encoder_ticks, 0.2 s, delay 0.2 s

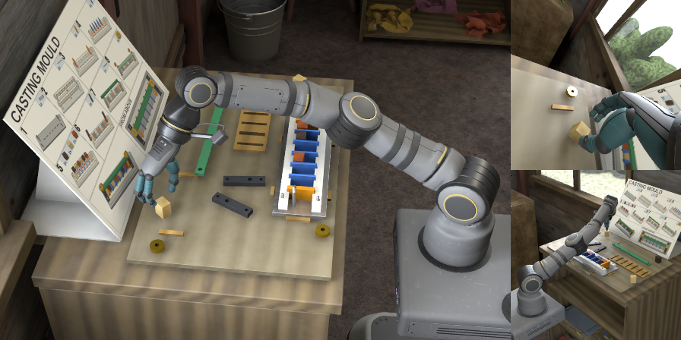R joints 21 64 88 38 -56 76 -26, 638 98 70, 0 -1 -100, 69 72 0, 34, tips 13 16 104, 20 62 105, 6 63 105. Torso joints 359. Base. Camera 360 1114 1112, 7 -72 -69, -100 -9 -1
2290,2773,3053,2481,1412,2914,1752,34,13,16,104,20,62,105,6,63,105,359,0,0,2048

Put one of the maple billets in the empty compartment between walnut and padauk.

2313,2777,3054,2522,1413,2894,1764,27,13,21,104,20,57,105,5,58,105,359,0,0,2048
